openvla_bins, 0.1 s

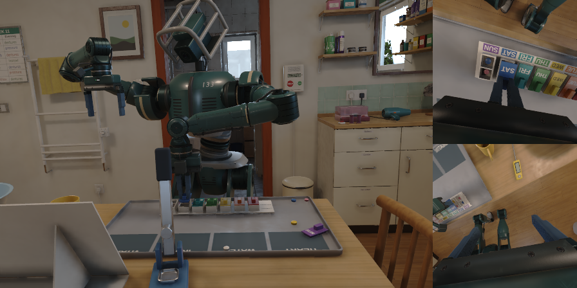R -366 -105 1041, 5 98 19, -96 -1 30, 110. L -96 153 951, 6 98 19, 100 -5 -5, 11. Base. Camera 1191, -5 -98 -19

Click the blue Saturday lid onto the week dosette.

128 128 128 128 128 128 255 128 129 128 128 128 128 0 128 128 128
